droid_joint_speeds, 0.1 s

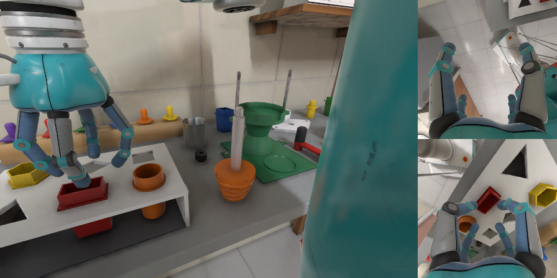R joints 80 54 -74 124 86 -86 124, 368 -161 110, 2 -1 -100, 79 -61 2, 49, tips 0 -31 123, 32 0 123, 0 31 123, -32 0 123. L joints 99 50 -55 104 -69 109 -10, 395 140 329, 0 0 -100, 0 -100 0, 126, tips 0 73 123, 73 0 123, 0 -73 123, -73 0 123. Torso joints 395. Base. Head -56 25. Camera 129 -76 239, 50 -75 -43, -83 -56 0

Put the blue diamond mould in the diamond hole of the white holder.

[-0.16, 0.61, 0.13, 0.03, 0.21, 0.01, 0.17, 0.71, 0.000, 0.044, -0.010, -0.063, 0.000, -0.010, 0.000, -0.054, -0.010, 0.060, 0.000, -0.018, 0.00, 0.00, 0.00, 0.00, 0.00, 0.00, 0.00, 0.00, 0.000, 0.000, 0.000, 0.000, 0.000, 0.000, 0.000, 0.000, 0.000, 0.000, 0.000, 0.000, 0.000, 0.000, 0.000, 0.00, 0.00, 0.00]
